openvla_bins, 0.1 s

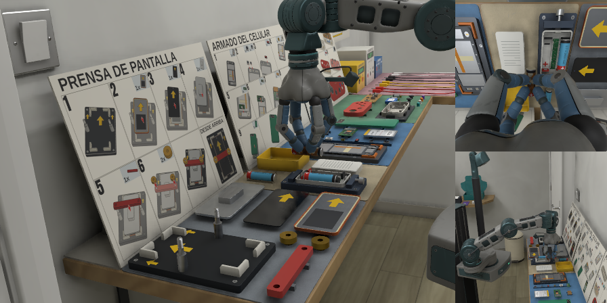R 166 -18 1046, 9 95 29, -95 16 -25, 17, tips 0 -18 156, 18 0 157, 0 18 157, -17 0 157. Camera 379, -8 -95 -30

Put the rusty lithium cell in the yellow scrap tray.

120 125 142 128 128 128 3 128 129 127 127 128 127 128 127 127 129 128 127
